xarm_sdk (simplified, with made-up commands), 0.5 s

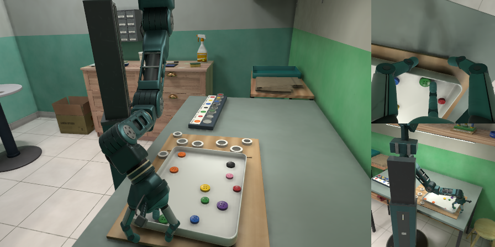R -27 -531 34, 0 0 -100, -74 68 0, 72, tips 0 -44 152, 38 22 153, -39 22 152. Base. Camera -19 -975 509, 17 90 -41, 98 -21 -4
arm.set_servo_cartesian([-26.5, -531.2, 33.6, 179.8, 0.1, -132.6])
arm.set_gripper_position(413)
arm.move_thumb(0.0, -44.0, 152.3)
arm.move_index(38.1, 22.0, 152.6)
arm.move_middle(-38.8, 22.4, 152.4)
base.move(0.0, 0.0, 0.0)

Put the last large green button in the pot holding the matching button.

arm.set_servo_cartesian([-6.7, -534.2, 36.4, 179.9, 0.2, -132.6])
arm.set_gripper_position(410)
arm.move_thumb(0.0, -43.3, 151.9)
arm.move_index(38.1, 21.7, 152.6)
arm.move_middle(-38.8, 22.3, 152.5)
